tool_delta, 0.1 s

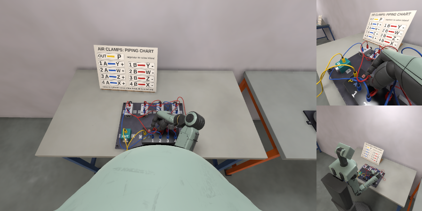R -24 734 344, -53 81 -25, -40 2 92, 0, tips 6 42 147, 24 62 150, 8 54 76, -13 52 68. Base. Head 0 56. Camera 811, 0 83 56, 100 0 0

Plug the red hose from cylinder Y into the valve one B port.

R497500503501500501500t516523494i502481492m500499500r500500500 B500500500
